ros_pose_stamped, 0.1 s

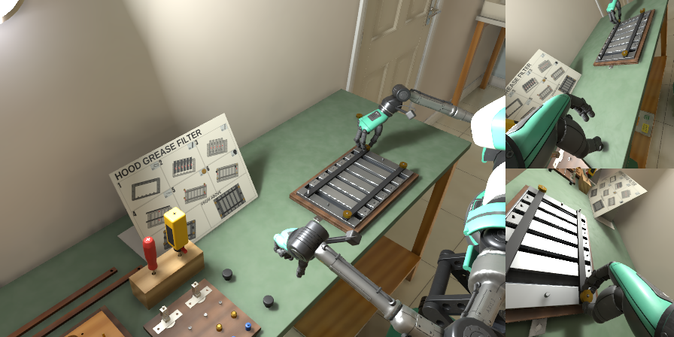R 515 -304 54, 0 0 -100, 67 74 0, 17, tips 10 30 124, 25 60 126, 6 62 126, -9 41 57, -22 41 52. L 470 401 154, 0 1 -100, -63 78 1, 37, tips 15 -21 125, 24 -73 125, 7 -73 125, -10 -40 66, -21 -40 59. Base. Camera 227 1054 991, 39 -68 -62, -87 -50 1
right_pose: {position: {x: 0.5152, y: -0.3041, z: 0.0542}, orientation: {x: -0.361, y: -0.933, z: 0.002, w: 0.000}}
right_gripper: {position: 0.0165}
right_thumb: {thumb_x: 0.0100, thumb_y: 0.0298, thumb_z: 0.1240}
right_index: {index_x: 0.0250, index_y: 0.0603, index_z: 0.1256}
right_middle: {middle_x: 0.0062, middle_y: 0.0623, middle_z: 0.1255}
right_ring: {ring_x: -0.0095, ring_y: 0.0413, ring_z: 0.0568}
right_little: {little_x: -0.0216, little_y: 0.0409, little_z: 0.0517}
left_pose: {position: {x: 0.4704, y: 0.4014, z: 0.1543}, orientation: {x: 0.332, y: -0.943, z: -0.004, w: 0.000}}
left_gripper: {position: 0.0370}
left_thumb: {thumb_x: 0.0153, thumb_y: -0.0209, thumb_z: 0.1245}
left_index: {index_x: 0.0238, index_y: -0.0730, index_z: 0.1253}
left_middle: {middle_x: 0.0066, middle_y: -0.0727, middle_z: 0.1249}
left_ring: {ring_x: -0.0100, ring_y: -0.0402, ring_z: 0.0661}
left_little: {little_x: -0.0211, little_y: -0.0395, little_z: 0.0593}
base: {forward: 0.0000, left: 0.0000, turn_left: 0.000}

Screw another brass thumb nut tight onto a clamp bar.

right_pose: {position: {x: 0.5149, y: -0.3032, z: 0.0548}, orientation: {x: -0.476, y: -0.880, z: 0.002, w: 0.000}}
right_gripper: {position: 0.0017}
right_thumb: {thumb_x: 0.0208, thumb_y: 0.0586, thumb_z: 0.1131}
right_index: {index_x: 0.0214, index_y: 0.0452, index_z: 0.1199}
right_middle: {middle_x: 0.0052, middle_y: 0.0480, middle_z: 0.1183}
right_ring: {ring_x: -0.0105, ring_y: 0.0421, ring_z: 0.0563}
right_little: {little_x: -0.0216, little_y: 0.0419, little_z: 0.0507}
left_pose: {position: {x: 0.4702, y: 0.4015, z: 0.1545}, orientation: {x: 0.332, y: -0.943, z: -0.004, w: 0.000}}
left_thumb: {thumb_x: 0.0154, thumb_y: -0.0207, thumb_z: 0.1245}
left_index: {index_x: 0.0238, index_y: -0.0734, index_z: 0.1252}
left_middle: {middle_x: 0.0066, middle_y: -0.0728, middle_z: 0.1249}
left_little: {little_x: -0.0209, little_y: -0.0395, little_z: 0.0593}
base: {forward: -0.0001, left: 0.0000, turn_left: 0.000}
